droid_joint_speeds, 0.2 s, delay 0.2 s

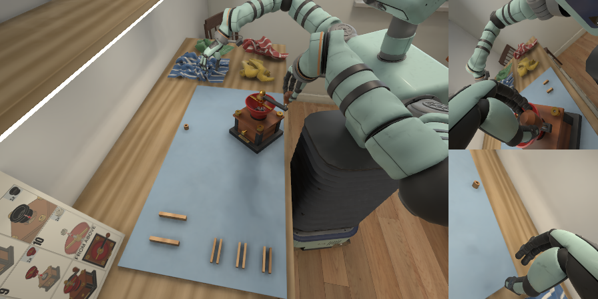R joints 98 91 -85 105 103 -56 42, 569 -320 113, 0 0 -100, 97 25 0, 29, tips 13 19 105, 20 60 105, 6 60 105. L joints 108 73 -60 127 140 -67 8, 363 52 230, 6 -7 -100, 1 100 -7, 19, tips 12 -23 104, 20 -55 105, 5 -55 105. Torso joints 181. Camera 598 555 594, -6 -65 -76, -100 9 0

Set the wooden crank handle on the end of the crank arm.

[0.00, 0.00, 0.00, -0.01, 0.00, 0.00, 0.00, 0.64, 0.000, 0.000, 0.000, 0.000, 0.000, 0.000, 0.000, 0.000, 0.000, -0.08, -0.02, -0.02, 0.04, -0.12, 0.07, -0.01, 0.94, 0.005, -0.001, 0.000, 0.000, 0.000, 0.000, 0.000, 0.000, 0.000, 0.000]
